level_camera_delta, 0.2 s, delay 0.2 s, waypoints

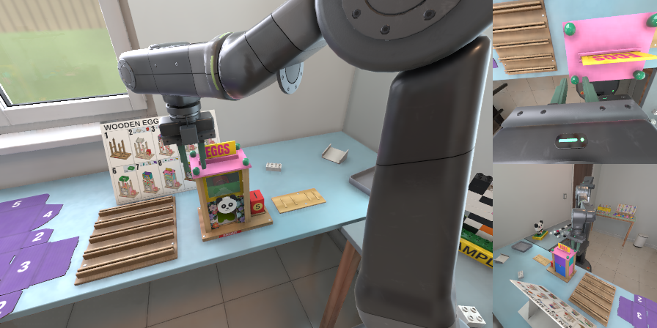R -135 290 452, 0 100 0, 96 0 28, 29. Base. Camera 1303, -2 54 84, 100 3 0

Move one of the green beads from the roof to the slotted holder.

R501510499500499500500 B500499500
